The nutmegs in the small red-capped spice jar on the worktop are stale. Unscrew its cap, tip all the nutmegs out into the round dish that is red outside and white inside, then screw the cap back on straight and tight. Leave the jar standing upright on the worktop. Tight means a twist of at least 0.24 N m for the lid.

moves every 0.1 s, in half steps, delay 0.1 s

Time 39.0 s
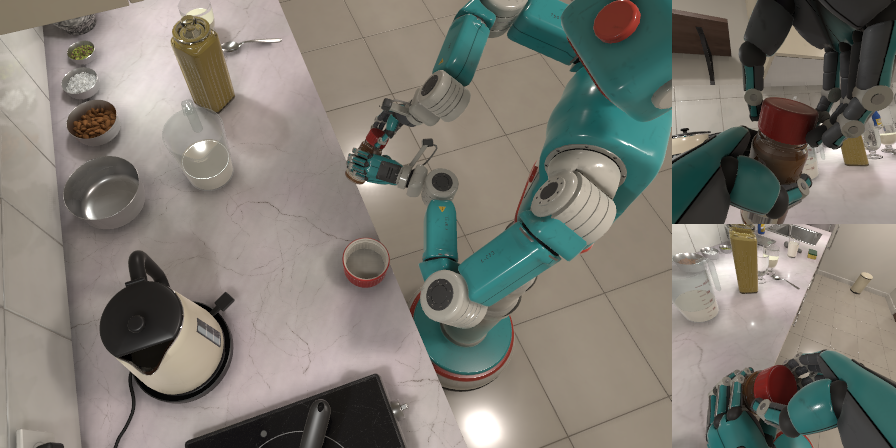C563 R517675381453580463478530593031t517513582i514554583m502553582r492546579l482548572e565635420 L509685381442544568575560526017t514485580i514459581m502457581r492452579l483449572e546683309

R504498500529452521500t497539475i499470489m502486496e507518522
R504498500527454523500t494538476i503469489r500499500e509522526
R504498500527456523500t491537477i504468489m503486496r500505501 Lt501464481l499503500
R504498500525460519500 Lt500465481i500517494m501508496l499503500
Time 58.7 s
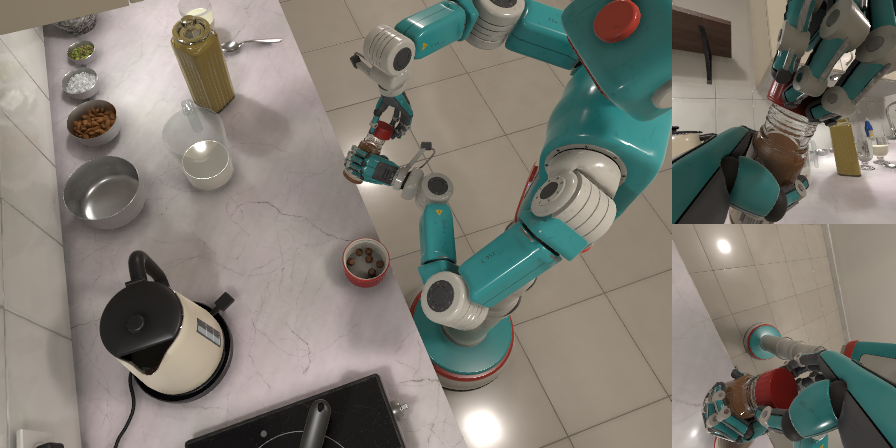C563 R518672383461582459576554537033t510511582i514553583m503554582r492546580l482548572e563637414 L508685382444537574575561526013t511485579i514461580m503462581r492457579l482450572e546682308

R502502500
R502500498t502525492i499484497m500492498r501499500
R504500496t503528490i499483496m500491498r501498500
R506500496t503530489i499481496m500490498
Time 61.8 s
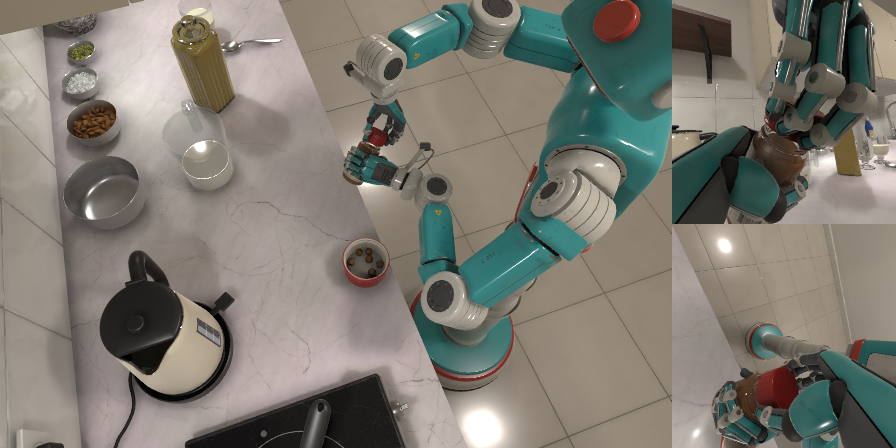C563 R515675382461582458576554537032t510511582i514553583m503554582r492547580l482548572e562639411 L508685382444537575575561526013t510485579i514461580m503463580r492457579l482451572e546683308

Rt502529489i499481495
R504502500500504498500
R504502500492516490500r501497500 Lt508460474i499521490r500503500l501504500
R504504500483532483500
R504504502475548475500
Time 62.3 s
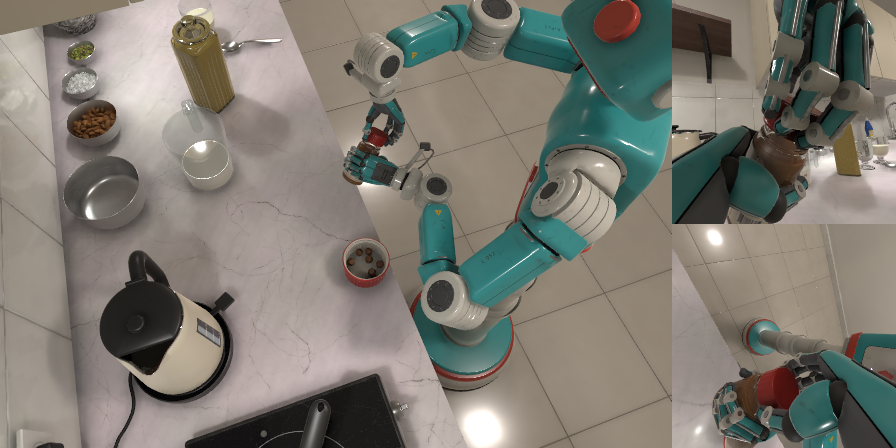C563 R515675382461582458579553531032t509512582i514553583m503554583r492548580l482548572e562639411 L508685382444537575575561526013t510485579i514461580m503463580r492458579l482451572e546683308

R506504502466560468500 Li499522489r500504499
R506504500458574462500t505529489m500489497r501495499
R506504500452584456500
R508504502450588454500e512532547
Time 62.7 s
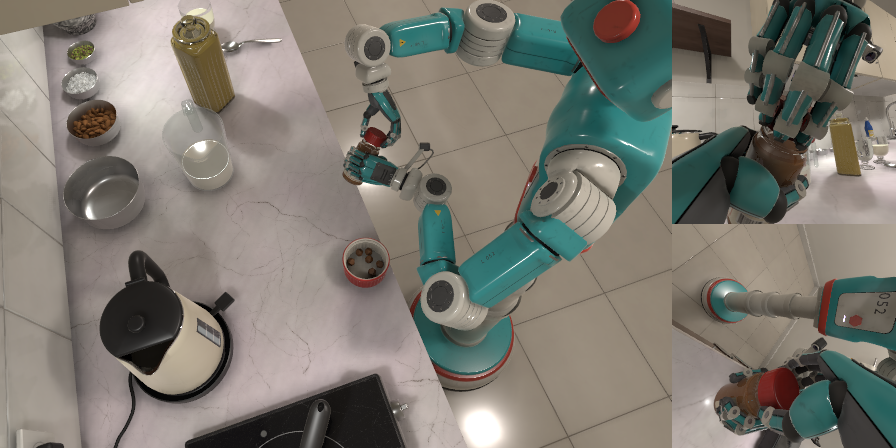C563 R515675383461580455592530474032t509512582i514553583m503554583r492548580l482548572e561643411 L508685382444537575575561526013t511485579i514461580m503463580r492458579l482451572e546683308

R508504502452588452500
R508504500450590452500
R506504498450590452500
R506504498450590452500
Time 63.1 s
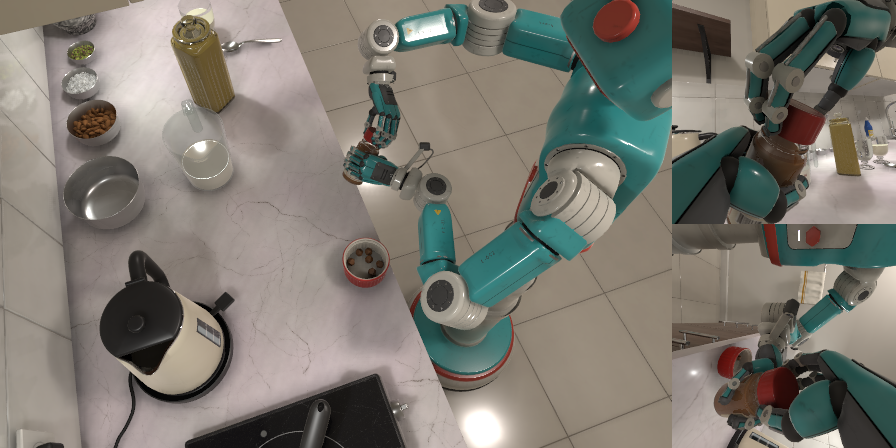C563 R516676383458578453564488424032t510512582i514553583m502554582r492547580l482548572e567651425 L508685382445537575575561525013t511485579i514461580m503463580r492459579l482451572e546683308

R506504498450590452500
R506502498450588454500
R504502498450588454500
R504502494450588452500
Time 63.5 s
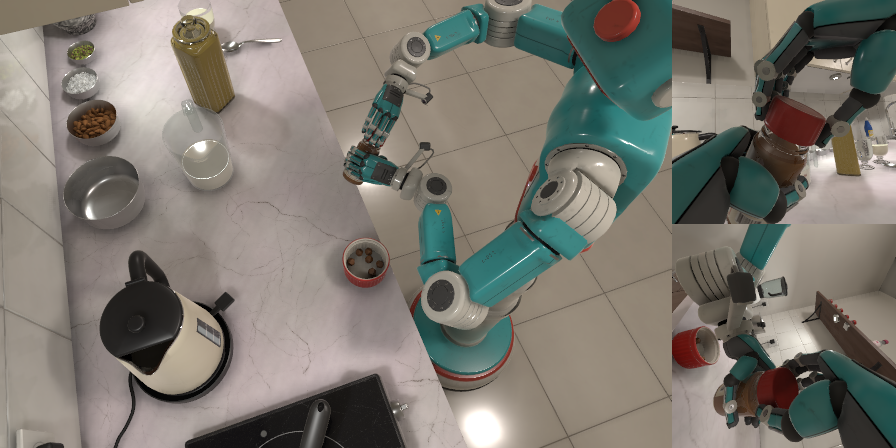C563 R516676383453576454487443419032t510512582i514553583m502554582r492547580l482548572e579658437 L508685382444537575575561525013t510485579i514461580m503463580r492459579l482451572e546683308

R504500492448588453500
R502498494448590455500e477412489
R500500498452590454500r501498500
R502504500456586454500
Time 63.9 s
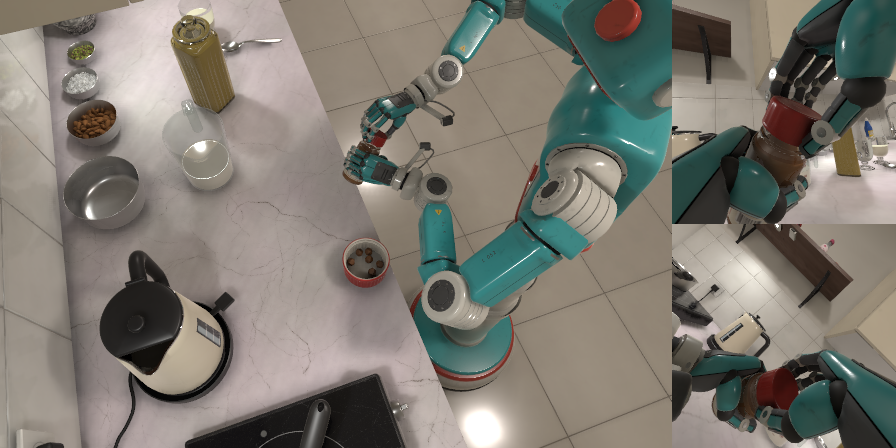C563 R516675382450575457427437473032t510511582i514552582m502553582r492546580l482548572e580643440 L508685382444537575575561525013t510485579i514461580m503463580r492458579l482451572e546682308

R502504500458578458500e468482466
R502502500462568466500
R502502500471554473500 Lt508460475m500504498r500505499
R504502500483530485500
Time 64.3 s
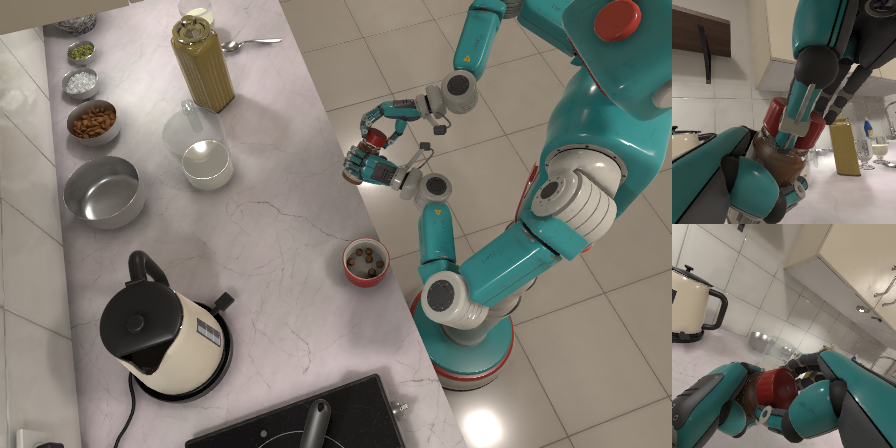C563 R516676382450578462414461533032t510511582i514552582m502553582r492546580l482548572e574638434 L508685382444537575575562525013t510485579i514461580m503463580r492458579l482451572e546683308

hold
hold
R502502500500502498500
R502502500494512492500t505540479i499475492m501487497r501498499e494492490 Lt509460475r501506498l500503500
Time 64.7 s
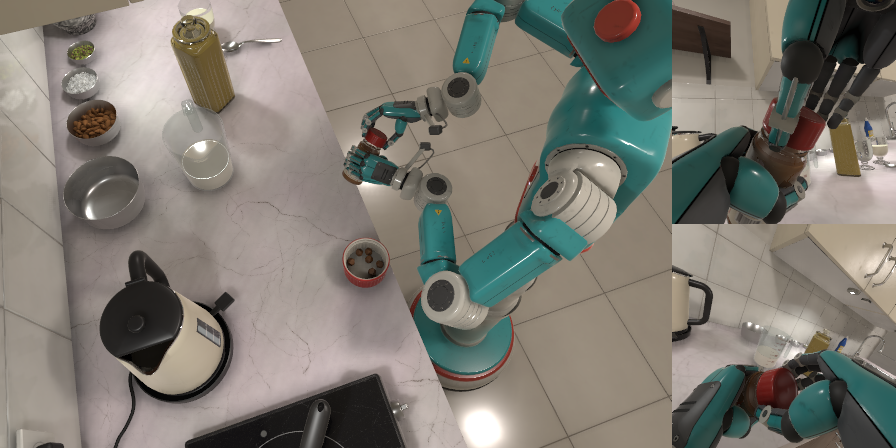C563 R516676382451579462415467541032t511511582i514552582m502553582r492546580l482548572e573638432 L508685382444537575574562525013t509485579i514462580m502463580r492459580l482450572e546683308

R502502500487522489500t505542476i499474491m501487496
R502502500485526487500t505543475i499472490m500484496r501494498l500498500
R502502500485526487500i498471489m500484495
R502502500485526485500t506542474
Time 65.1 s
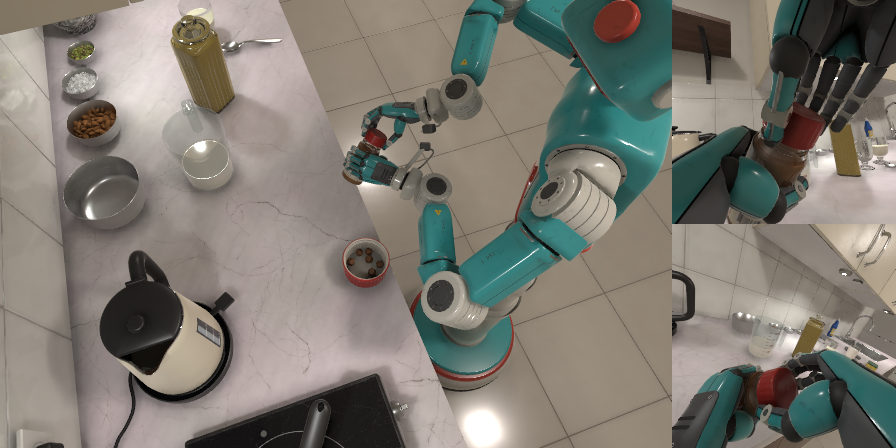C563 R516676382452579463420478556031t510512582i514552582m503553583r492546580l482547572e571637430 L508685382444536575574562525013t510485579i514462580m502463580r492459580l482450572e546683308

R502502502485526485500i499472490
R502502502483526485500
R502504500483526485500
R504504500485526485500
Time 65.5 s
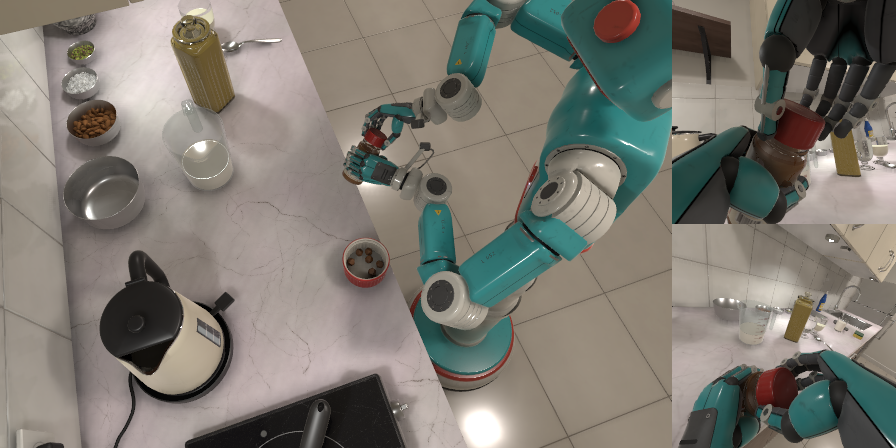C563 R516676382454580462429492570031t510511582i517551583m504553582r492546580l482546572e569638427 L508685382444536575574562525013t510485579i514462580m502463580r492459580l482451572e546683308

R504502500485526485500e491500486
R502502500485526485500i496472489
R502504502485526485500
R504504502483526485500t511543473
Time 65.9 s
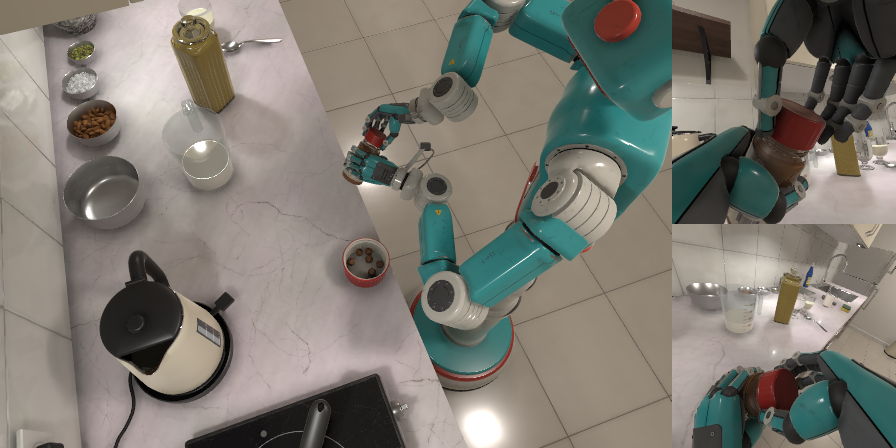C563 R516676382456581462445509583031t506511582i517550583m504553582r492547580l482546572e568638425 L508685382444537575575562525013t510485579i514462580m502463580r492459580l482450572e546683308

R504504500483526485500
R504504500485528485500 Li499520490m501503499r500506497l499504500
R504504500485526485500t514543473i497474490
R506504500487520489500
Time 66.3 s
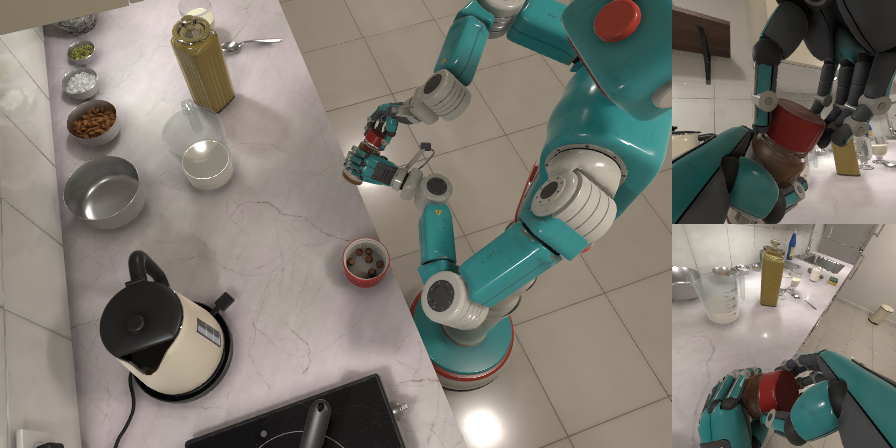C563 R516676382457581461463523590031t503511581i516550583m504553582r492548580l482546572e566639423 L508685382445537575575562525012t509485579i514462580m503464580r492459579l482450572e547683308

R506504502492514492500t516544472
R506502502494510492500
R504502500494510492500
R504504500494510494500
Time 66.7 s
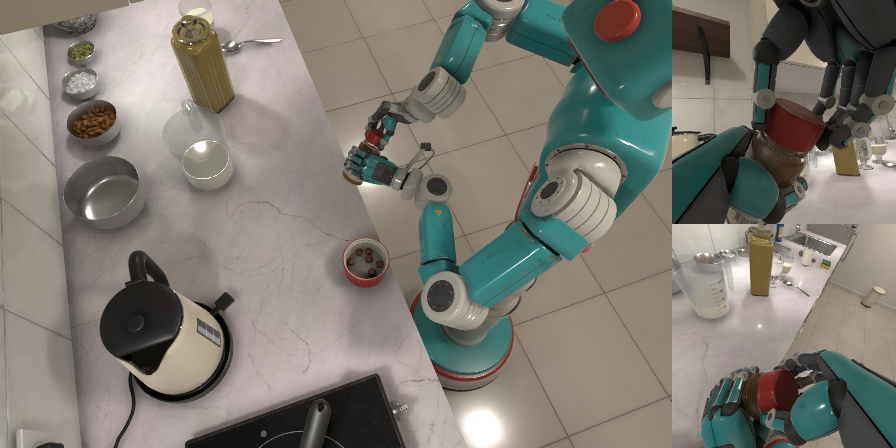C563 R516676382458581460472530591031t504511581i518550583m504553582r492548580l482546572e566639422 L508685382445537575575562525012t509485579i514462580m503464581r492460579l482450572e546682308

R506504500494510494500
R506502502494510492500
R504502502494512492500
R504498502500500500500 L504498500500500500500
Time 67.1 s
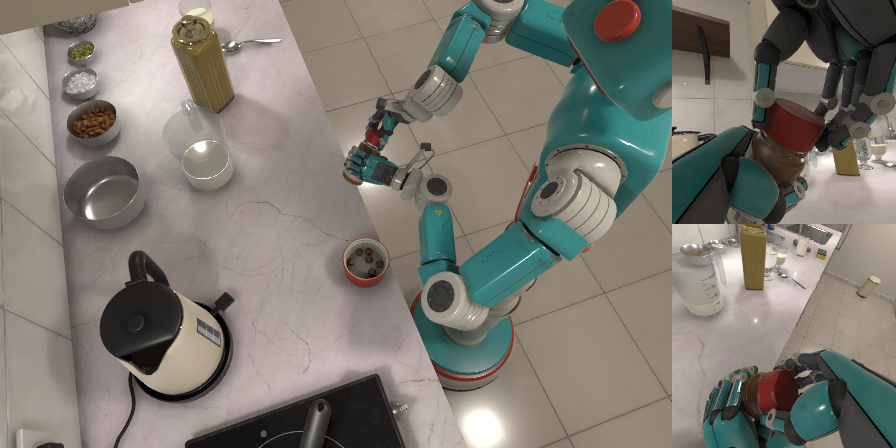C563 R516676382459582460479534591030t504511581i518549583m504553582r492548580l482546572e565640421 L508685382445537575575562525012t509485579i514462580m503464580r492460579l482451572e546682308

hold
hold
hold
hold
R504502500502496504500t515540478i495476490m499486496r500494498
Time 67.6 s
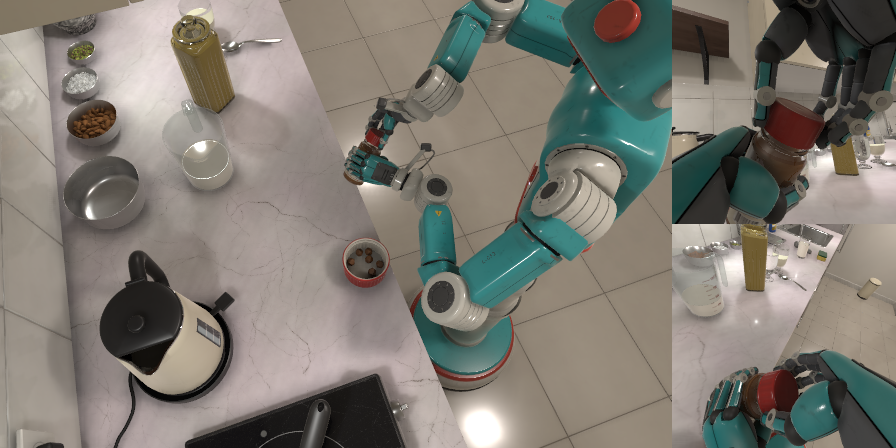C563 R516675382458582460477533591030t504511581i518549583m504553582r492548580l482546572e565639421 L508685382445537575575562524012t511485579i514462580m503464580r492460579l482451572e546682308

R504500500506490506500t508519496i497490498m499494499r500497499
R506500500508488508500t499499500i499501500m500501500r500501500l500501500
R504500500506488508500t499497499i498503500m500503500r500504500l500503500
R504500500504492504500t499496499i499504500m501505500r500506500l500505500
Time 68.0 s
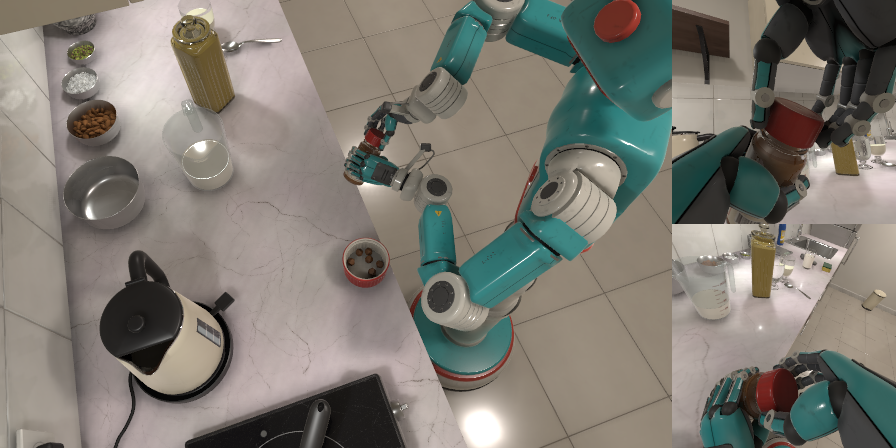C563 R516675382457581461468527591034t504509582i519551583m504554583r492548580l482547572e566639422 L508685382445537575575562524012t512485579i513462580m503464580r492460579l481452572e546682308

Rt502485499i499514500m500514500r500514500l499516498
Rt504486500i497517499m499512500r500513500l500515498 L502498502t507460475l501503500
R504496504t505492501i496511500m499505500
R510488509t504499501i496501500m499498500
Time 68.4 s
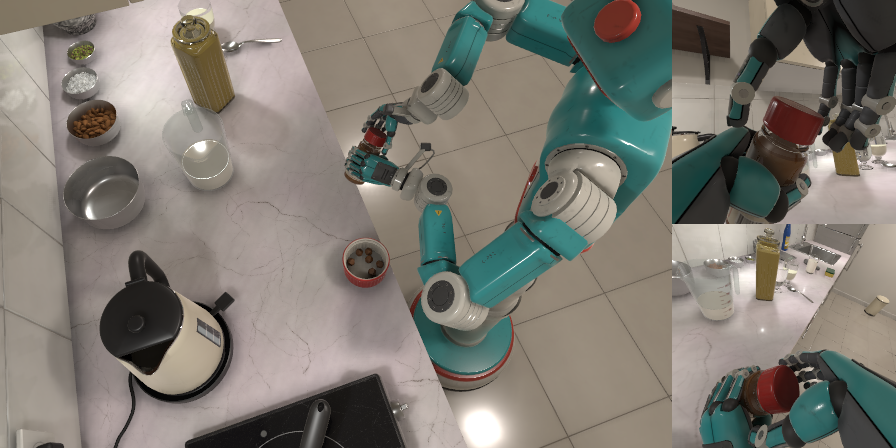C563 R516676381458582461466526590061t507496581i517566582m503567583r492562580l481563571e566639422 L508685382445537575575562525012t514485579i513462580m503464580r492461579l482453572e546682308

R519476515500500502500t502502501 L502500500
R527464525i499496500 L496510494504496498500t503460476m500501499
R534458536 L485520487510492494500
R541458550 L473524481523484487500
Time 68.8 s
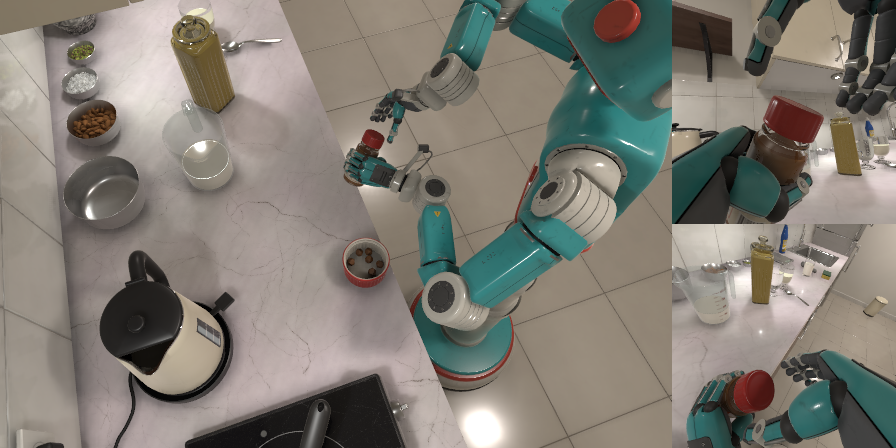C563 R520670386457581461466526590057t509497582i514564583m503564583r492564580l482564570e568637426 L507687381444536575575560528013t514485579i513462580m503464580r492461579l482454572e547683308

R543464558t501501500 L465526480535474480500
R537472552e544486544 L461528480541470476500
R528482541 L459530478541468476500
R517490521 L457528476541468476500
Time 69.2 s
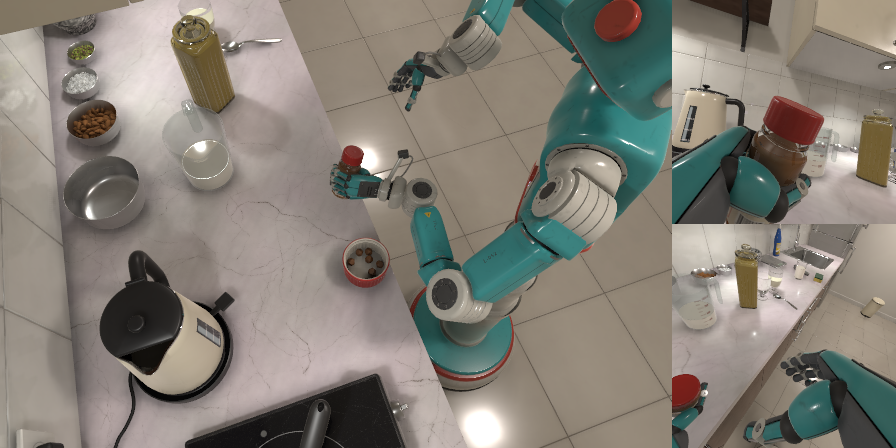C563 R527663397457581461466526590056t510498582i514563583m503564583r492564580l482564570e577633436 L498693377435526572575538555013t513485579i513462580m503464580r492461579l482453572e549686311

L459530478541470478500e520526539
R502498500 L469542484531478482500e530532543
L483556489519484487500t503460476l502502500e532528540
L494554494510492494500e528522537
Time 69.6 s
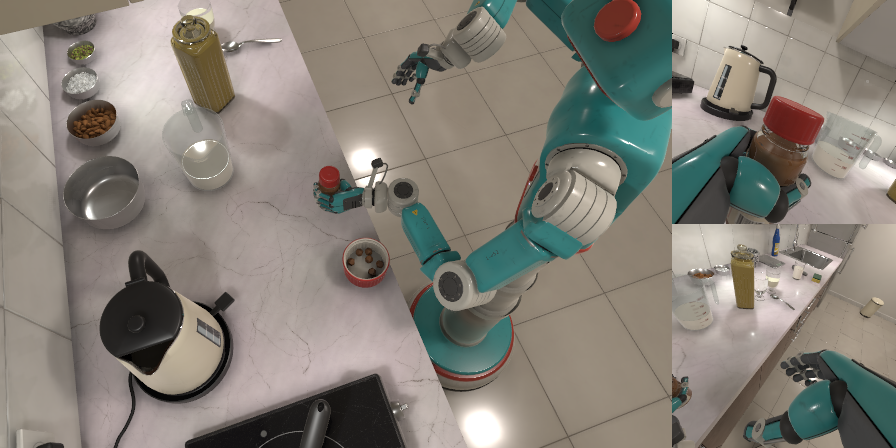C563 R528662399457581461466526590056t510498582i514563583m503564583r492564580l482564570e580633438 L489701372425518564566510575013t513485579i513462580m503464580r492461579l482453572e554692318

L500546498e536522538
L504532500l501502500e536520536
L504518500e525514529
L504508498e511506517
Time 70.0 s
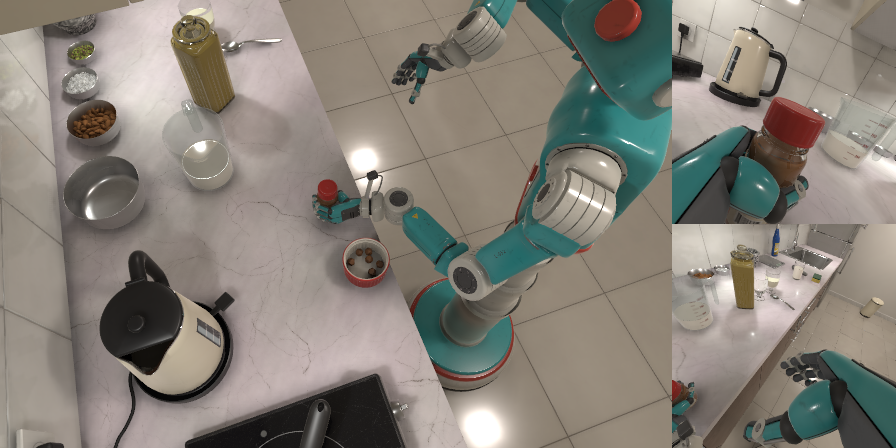C563 R529662399457581461466526590056t510498582i514563583m503564583r492564580l482564570e580633438 L489711372424518563564507576012t510485579i513462580m503464580r492460579l482451572e562697326

hold
L502500500
hold
hold
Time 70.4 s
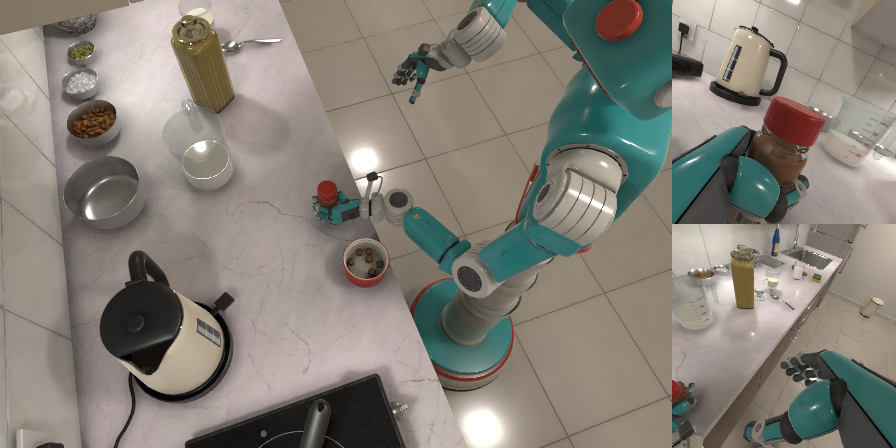C563 R529662399457581461466526590056t510498582i514563583m503564583r492564580l482564570e580633438 L489711372424518562564507576012t511485579i514462580m503464580r492460579l483452572e563698328

hold
hold
R502498498
hold
Lt505460477m499501500l500502500
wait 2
L504498500
L504496500t503468485i499516493m500501500r501503499
L502496500t501488497i500506498m500501500r500501500l500501500
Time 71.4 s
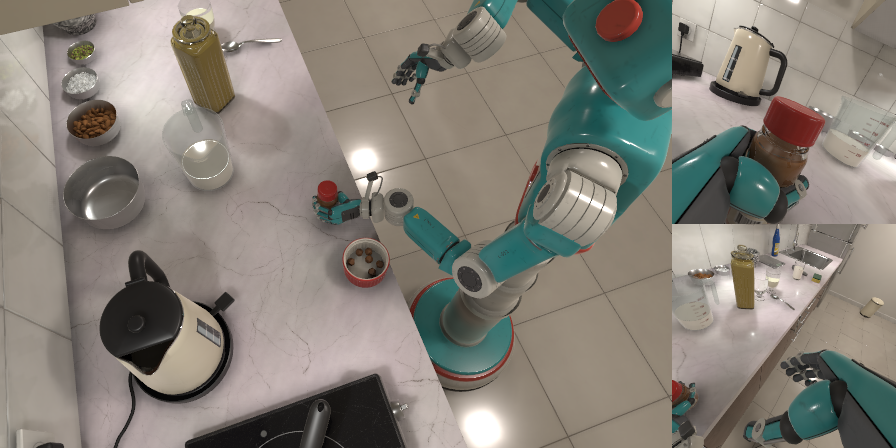C563 R528662398457581461466526590056t510498582i514563583m503564583r492564580l482564570e580633438 L489711372424518562564507576013t511485579i514462580m502463581r492460579l482452572e563698328

Lt500501500i500499500m500499500r500499500l500499500
Lt500503500i499497500m500497500r500497500l500497500
Lt500504500i500496501m500495500r500495500l500495500
Lt500516501i500481502m500480501r500478500l500488499
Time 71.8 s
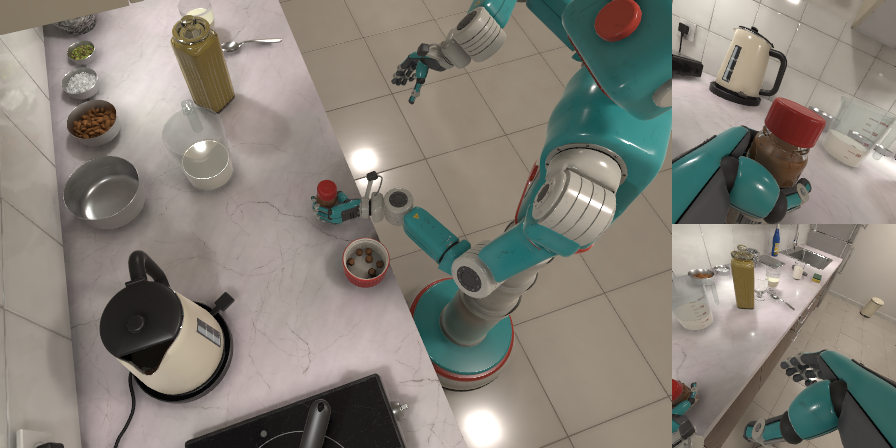C563 R528662398457581461466526590056t510498582i514563583m503564583r492564580l482564570e580633438 L489711372424518562564507576018t511488580i514458581m502462581r492458579l482450572e563698327

Lt499524500i500472501m500476502r500479501l500486497
Lt499517500m500479501l500490497
Lt499505500i500491499m501487500r500491500l500494497
Lt500497501
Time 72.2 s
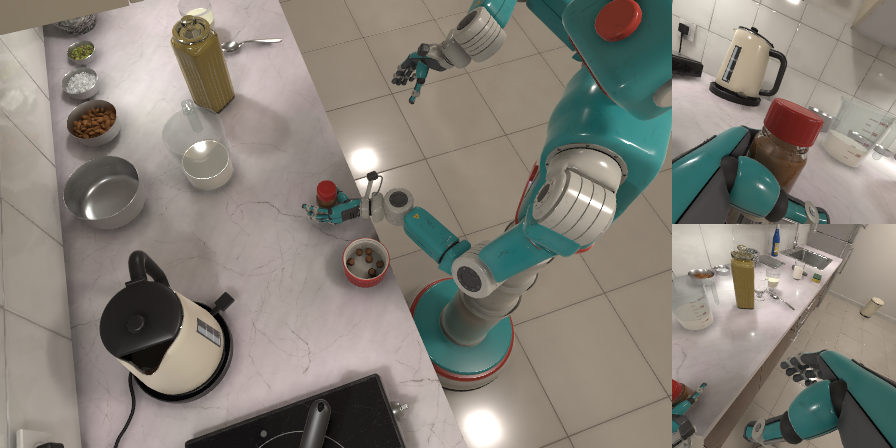C563 R528662398457581461466526590056t510498582i514563583m503564583r492564580l482564570e580633438 L489711372424518562564507576063t510509581i514432583m502439583r492437580l482436570e563698327

L504498498t500499501i500499500m500494500r500494500l499497498
L512496493i500498500
L519494487
L531488478l500499500
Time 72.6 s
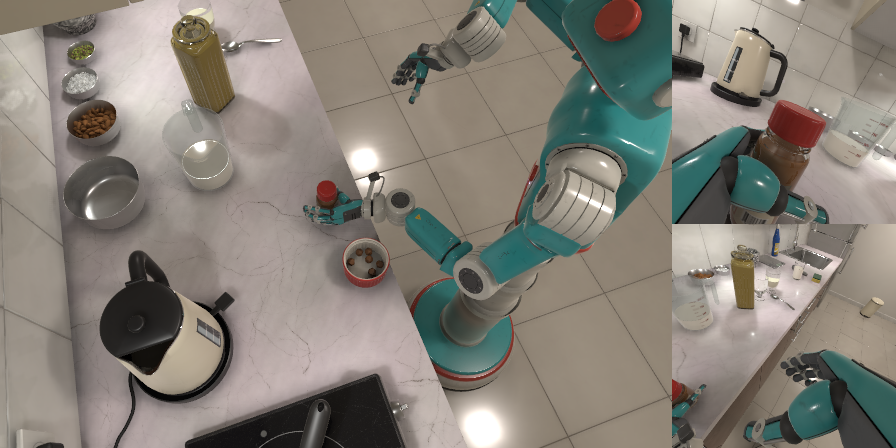C563 R528662398457581461466526590056t510498582i514563583m503564583r492564580l482564570e580633438 L490710371424518563564507576063t510508581i514430582m502430583r492430580l481432568e564698327

L541482470
L548470464
L550456459
L542434466e520492455
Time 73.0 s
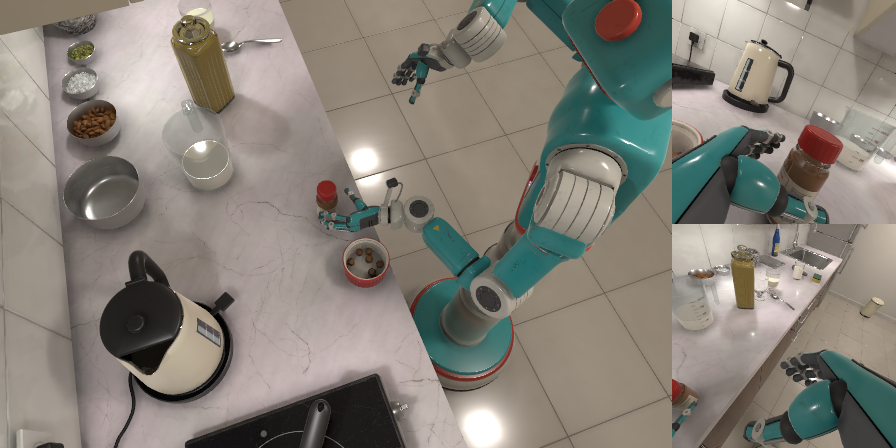C563 R529662398457581461466526590056t510498582i514563583m503564583r492564580l482564570e580633438 L499705364424518562564507576063t510508581i514431582m502430583r492429580l481431568e571699319

L531418476e502490464
L521424483
L515440489
L510466496
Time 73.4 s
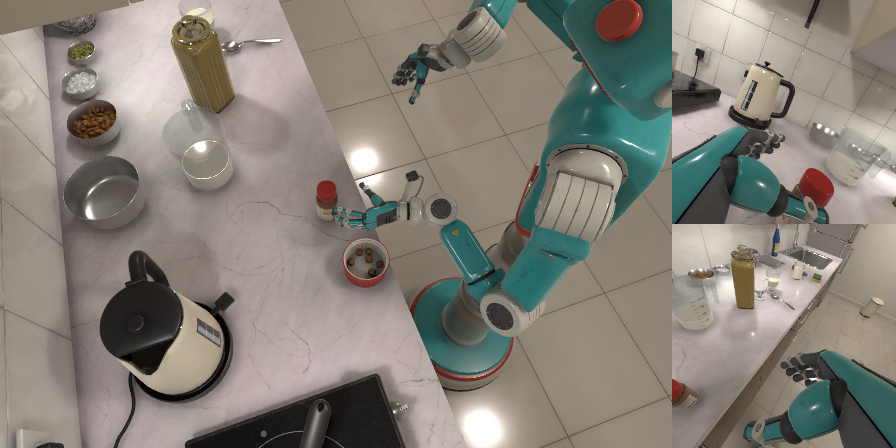C563 R528662398457581461466526590056t510498582i514563583m503564583r492564580l482564570e580633438 L505690359424518562564507576063t510508581i514431582m502430583r492429580l481431568e574697311

hold
hold
hold
hold
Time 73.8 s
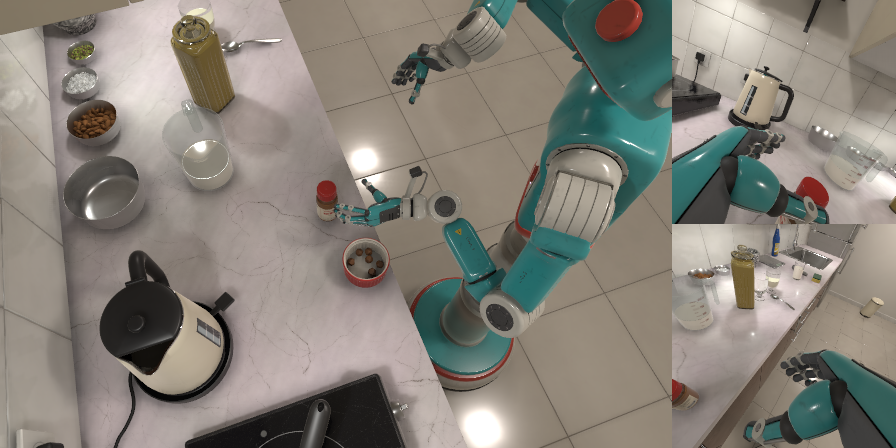C563 R528662398457581461466526590056t510498582i514563583m503564583r492564580l482564570e580633438 L505687359424518563564507576063t510508581i514431582m502430583r492429580l481431568e573697310

hold
L504498500
hold
hold
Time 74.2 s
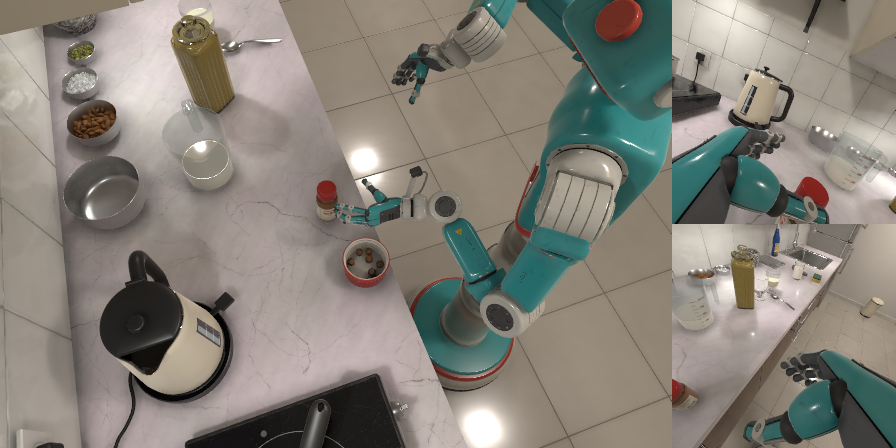C563 R528662398457581461466526590056t510498582i514563583m503564583r492564580l482564570e580633438 L505687359424518562564507576063t510508581i514431582m502430583r492429580l481431568e573697310

hold
hold
hold
hold
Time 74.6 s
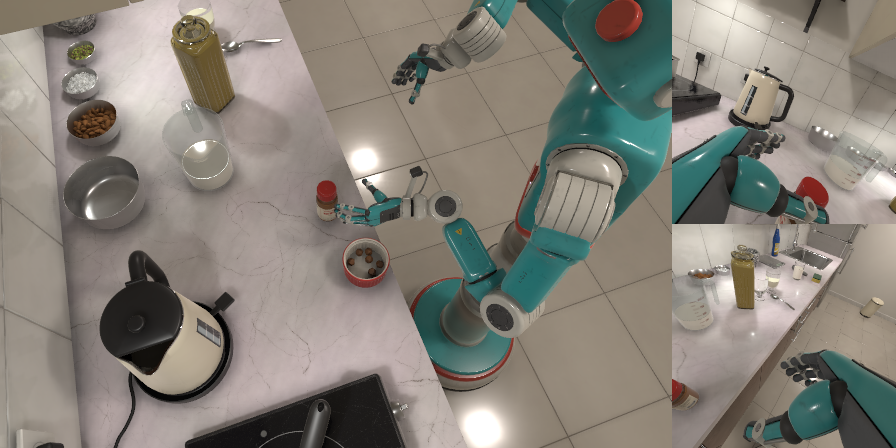C563 R528662398457581461466526590056t510498582i514563583m503564583r492564580l482564570e580633438 L505687359424518562564507576063t510508581i514431582m502430583r492429580l481431568e573697310

done
